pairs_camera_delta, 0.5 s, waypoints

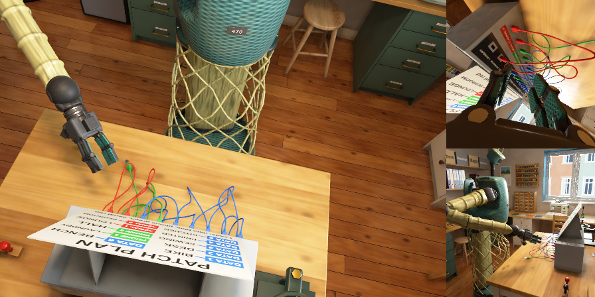R -353 39 1025, 46 88 12, 54 -39 74, 44. Base. Camera 1146, 12 -49 -86

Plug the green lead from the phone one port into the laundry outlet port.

position x=+13 y=-31 z=+56 rotation rx=+30.3 ry=+6.3 rz=+17.6 grip=+1 | base forward=+0 left=+0 turn_left=+0.0
